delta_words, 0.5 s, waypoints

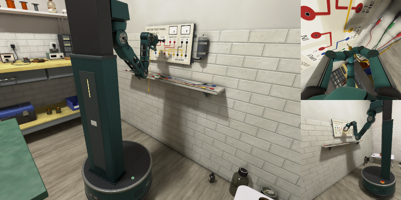R 33 80 1459, 11 60 79, -63 66 -41, 0, tips 0 1 144, 10 6 151, -11 6 151. Base. Camera 1133, 0 37 93, 100 -1 0

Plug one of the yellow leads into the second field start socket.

R right 24 down 33 away 13 tipnear 4 cw 6 tipright 6 open 7t500503498i476486483m524487483 B500500500
